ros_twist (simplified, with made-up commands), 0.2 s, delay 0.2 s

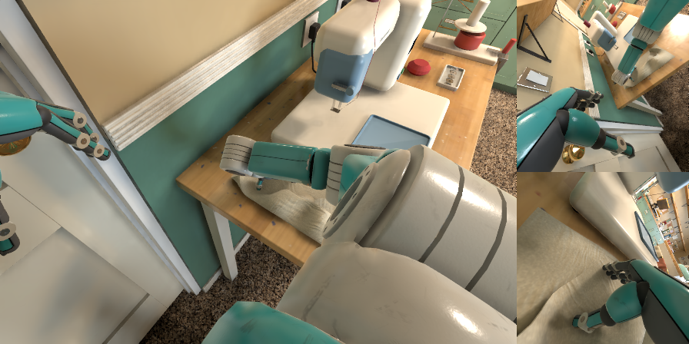R 252 -371 769, -1 -2 -100, -45 -89 2, 63, tips 11 -7 81, 14 70 82, 2 70 82, -8 70 80, -19 68 67. L 247 -67 1109, 0 0 -100, -26 97 0, 63, tips 10 8 81, 14 -69 82, 3 -70 83, -8 -70 80, -19 -69 68. Head -55 52. Camera 81 -63 1256, 35 -50 -79, -82 -57 0

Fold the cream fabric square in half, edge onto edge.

right_twist: {linear: {x: 0.035, y: -0.014, z: -0.003}, angular: {x: 0.02, y: -0.03, z: 0.52}}
right_gripper: {position: 0.063}
right_thumb: {thumb_x: 0.001, thumb_y: 0.005, thumb_z: 0.000}
right_index: {index_x: 0.000, index_y: 0.000, index_z: 0.000}
right_middle: {middle_x: 0.000, middle_y: 0.000, middle_z: 0.000}
right_ring: {ring_x: 0.000, ring_y: 0.000, ring_z: 0.000}
right_little: {little_x: 0.000, little_y: 0.000, little_z: 0.000}
left_twist: {linear: {x: -0.001, y: 0.002, z: 0.000}, angular: {x: 0.00, y: 0.00, z: 0.00}}
left_gripper: {position: 0.063}
left_thumb: {thumb_x: 0.000, thumb_y: 0.000, thumb_z: 0.000}
left_index: {index_x: 0.000, index_y: 0.000, index_z: 0.000}
left_middle: {middle_x: 0.000, middle_y: 0.000, middle_z: 0.000}
left_ring: {ring_x: 0.000, ring_y: 0.000, ring_z: 0.000}
left_little: {little_x: 0.000, little_y: 0.000, little_z: 0.000}
head: {pan: 0.00, tilt: 0.00}
